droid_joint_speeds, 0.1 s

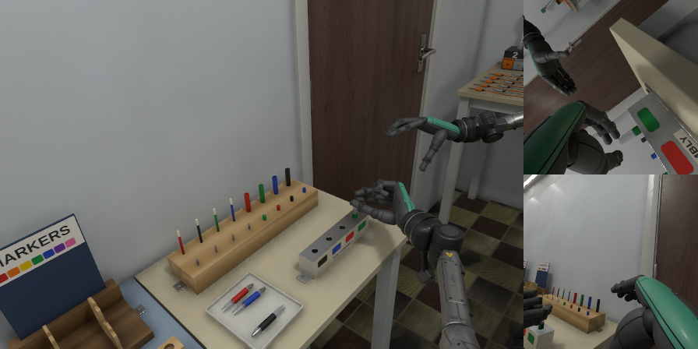R joints 29 69 -51 112 -151 -18 -119, 488 -127 141, 31 79 -53, 69 19 70, 96, tips 15 -12 123, 21 106 124, 4 106 125, -13 107 122, -28 104 102. L joints 24 48 -62 121 -56 -40 6, 494 85 101, 97 24 -2, -24 97 1, 14, tips 15 -32 125, 24 -61 126, 6 -61 125, -10 -40 65, -22 -40 58. Torso joints 270. Base. Camera 114 709 610, 64 -57 -51, -70 -70 -10

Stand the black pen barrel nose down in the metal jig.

[0.00, 0.00, 0.00, 0.00, 0.00, 0.00, 0.00, 0.00, 0.000, 0.000, 0.000, 0.000, 0.000, 0.000, 0.000, 0.000, 0.000, 0.000, 0.000, 0.000, 0.000, 0.000, 0.000, -0.09, 0.20, 0.28, 0.33, 0.69, -0.35, 0.12, 0.85, 0.000, 0.000, 0.000, 0.000, 0.000, 0.000, 0.000, 0.000, 0.000, 0.000, 0.000, 0.000, 0.000, 0.000, 0.000, 0.000, 0.000, 0.000, 0.00]
